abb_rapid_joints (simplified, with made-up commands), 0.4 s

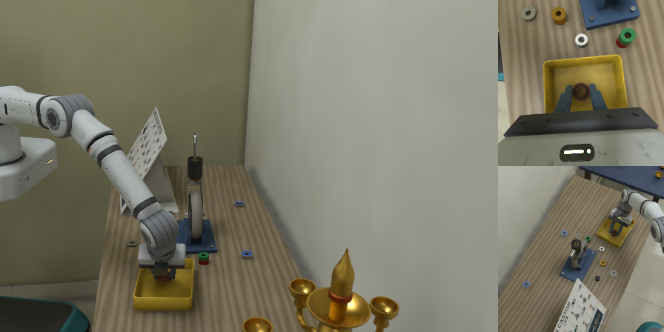R joints 33 76 52 23 74 38, 644 -278 28, -6 49 -87, 99 13 0, 33. Torso joints 513. Camera 893 -1371 767, -4 93 -36, 100 7 6
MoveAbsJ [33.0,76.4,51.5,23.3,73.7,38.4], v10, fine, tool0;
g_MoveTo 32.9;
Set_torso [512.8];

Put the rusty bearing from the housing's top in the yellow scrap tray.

MoveAbsJ [32.9,77.3,50.8,23.3,73.5,38.4], v20, fine, tool0;
g_MoveTo 46.9;
